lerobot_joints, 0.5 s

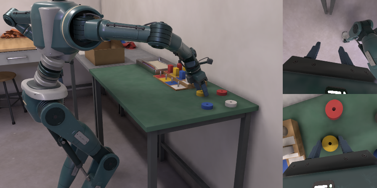R joints 88 56 -114 86 -110 47 53, 572 -372 797, 42 -7 -91, -18 -98 -1, 56. L joints 87 116 -146 132 41 -44 17, 128 396 702, 8 -3 -100, -31 -95 1, 60. Torso joints 352. Base. Camera -447 -1420 1305, 51 79 -34, 84 -54 -1
{"right_j1.pos": 88.3, "right_j2.pos": 55.9, "right_j3.pos": -113.8, "right_j4.pos": 85.6, "right_j5.pos": -110.4, "right_j6.pos": 46.7, "right_j7.pos": 52.5, "right_grip.pos": 51, "left_j1.pos": 86.6, "left_j2.pos": 115.8, "left_j3.pos": -146.4, "left_j4.pos": 132.1, "left_j5.pos": 40.6, "left_j6.pos": -44.0, "left_j7.pos": 17.5, "left_grip.pos": 55, "t1.pos": 351.6, "forward.pos": 0.0, "left.pos": 0.0, "turn_left.pos": 0.0}

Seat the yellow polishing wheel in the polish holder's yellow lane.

{"right_j1.pos": 88.2, "right_j2.pos": 55.9, "right_j3.pos": -113.9, "right_j4.pos": 85.8, "right_j5.pos": -110.6, "right_j6.pos": 46.6, "right_j7.pos": 52.8, "right_grip.pos": 40, "left_j1.pos": 86.6, "left_j2.pos": 115.8, "left_j3.pos": -146.4, "left_j4.pos": 132.1, "left_j5.pos": 40.6, "left_j6.pos": -44.0, "left_j7.pos": 17.5, "left_grip.pos": 55, "t1.pos": 351.6, "forward.pos": -0.2, "left.pos": 0.1, "turn_left.pos": 0.0}
